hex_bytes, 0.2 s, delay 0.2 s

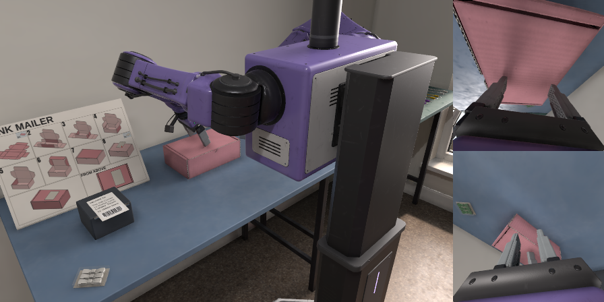R 45 503 1121, -22 94 27, -3 27 -96, 36. L -121 552 1191, 27 90 34, -63 -10 77, 85. Base. Camera 650, -1 46 89, 100 3 0

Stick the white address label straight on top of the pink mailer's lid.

8008008008008008009EB9B37596AE6A668B7C1BC0800800800
